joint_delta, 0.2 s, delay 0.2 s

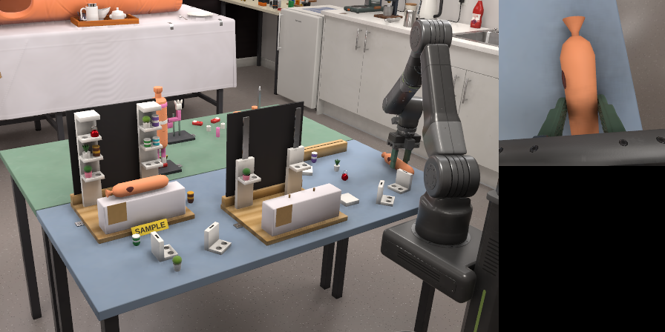R joints 28 47 87 6 48 -18, 479 -275 782, 2 8 -100, -24 -97 -8, 41. Torso joints 383. Base. Camera -827 1280 1607, 76 -52 -40, -55 -83 3

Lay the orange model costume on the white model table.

R500484499499517502492 B500500500
